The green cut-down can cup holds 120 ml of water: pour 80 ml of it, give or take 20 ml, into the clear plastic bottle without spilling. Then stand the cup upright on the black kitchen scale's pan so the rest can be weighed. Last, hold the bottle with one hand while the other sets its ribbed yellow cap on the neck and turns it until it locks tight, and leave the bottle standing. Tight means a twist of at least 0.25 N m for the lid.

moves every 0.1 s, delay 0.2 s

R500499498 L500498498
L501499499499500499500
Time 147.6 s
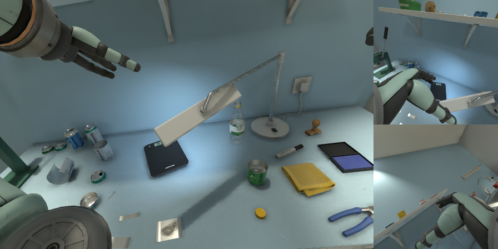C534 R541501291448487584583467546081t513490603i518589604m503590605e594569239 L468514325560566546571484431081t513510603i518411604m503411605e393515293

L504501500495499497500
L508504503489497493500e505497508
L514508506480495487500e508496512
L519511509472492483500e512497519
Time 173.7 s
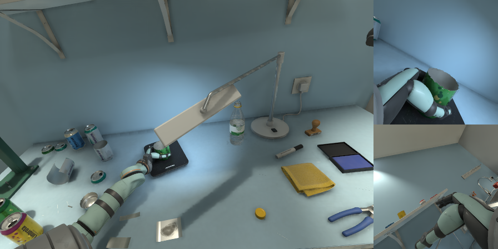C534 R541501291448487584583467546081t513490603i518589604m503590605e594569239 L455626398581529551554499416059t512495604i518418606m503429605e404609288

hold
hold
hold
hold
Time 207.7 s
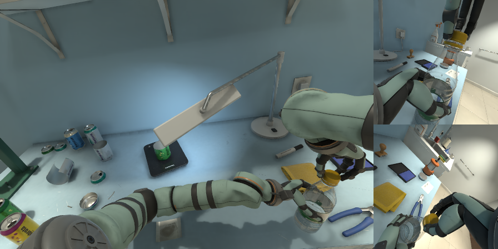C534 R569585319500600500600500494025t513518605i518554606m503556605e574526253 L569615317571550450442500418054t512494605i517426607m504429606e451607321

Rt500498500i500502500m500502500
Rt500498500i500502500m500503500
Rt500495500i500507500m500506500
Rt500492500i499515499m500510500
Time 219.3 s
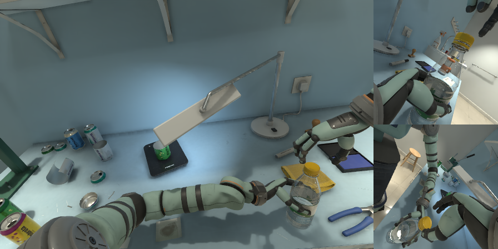C534 R561576322500600500404500527049t512508604i518570606m503570605e586551249 L563615321579525444443500418051t514493605i518428607m504431605e442608319

R500513500
R500511498 Lt497489499i499501500
R500507498
R500504499
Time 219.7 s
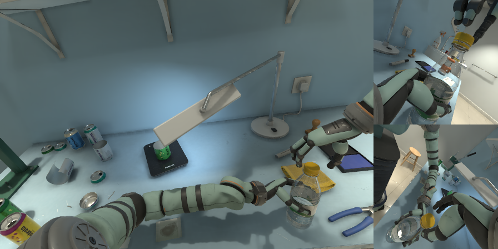C534 R561582324500600500404500527049t512508604i518570606m503570605e585555249 L563615321579525444443500418051t514493605i518428607m504431605e442608319

R500502499
hold
hold
hold
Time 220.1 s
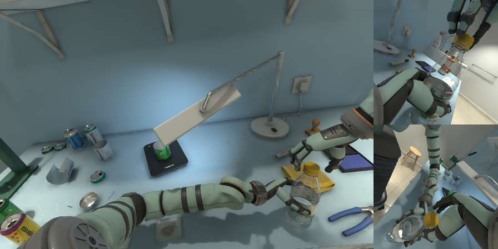C534 R561585324500600500404500527049t512508604i518570606m503570605e585556249 L563615321579525444443500418051t514492604i517428607m504430605e442608319

Rt501506501i500497500m500495500
hold
Ri500496499m500495500
Rt500504500i500495500m500495500
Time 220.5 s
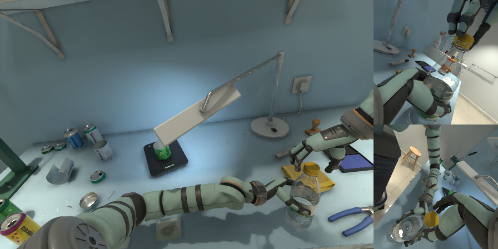C534 R561585324500600500404500527044t513511605i518569606m503567605e585556249 L563615321579525444443500418051t514492604i517428607m504430605e442608319

Rt500504500i500495500m500495500 Lt496490499
Rt500504500i500495500m500495500
Rt500505500i500494500m500495500
Rt500505500i500494500m500495500
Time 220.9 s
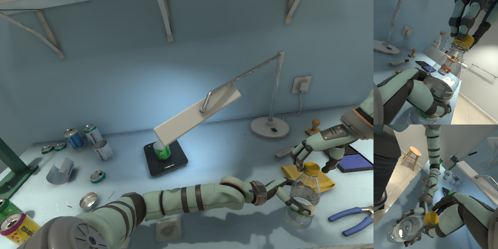C534 R561584324500600500404500527033t513516605i518563606m503561605e585556249 L563615321579525444443500418051t514492604i517428607m504431605e442608319

Rt500505500i500494500m500499500
Rt500502499i500498499m500499499
Rt501514496i500492497m500495498
Rt502526491i499484495m500491497
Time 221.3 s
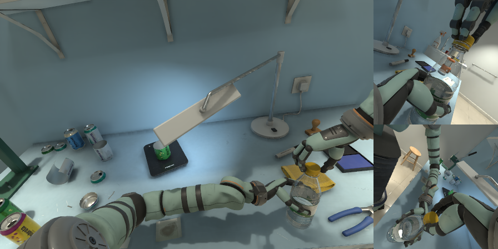C534 R561584324500600500404500527027t513519605i518558606m503558606e585556249 L563615321579525444443500418051t513492604i517428607m504431605e442608319

Rt503532487i499479493m501488496
hold
Ri499479492
Rm500488495
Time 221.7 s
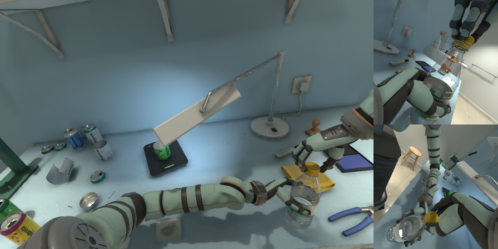C534 R561585324500600500404500527023t513522604i518557605m503558605e585556249 L563615321579525444443500418051t513492604i517428607m504431605e442608319

hold
hold
R500498499500513500500
R499498499500525500500
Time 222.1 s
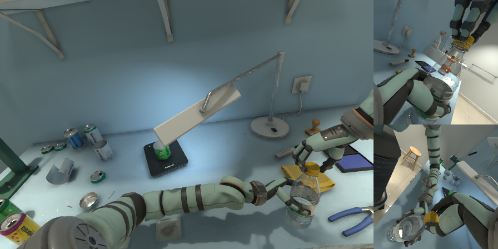C534 R561585324500600500404500527023t513522604i518557605m503558605e585556249 L563615321579525444443500418051t513492604i517428607m504431605e442608319

R500498498501518500500
hold
R500498499500501500500t508531487i499481493
R499498499
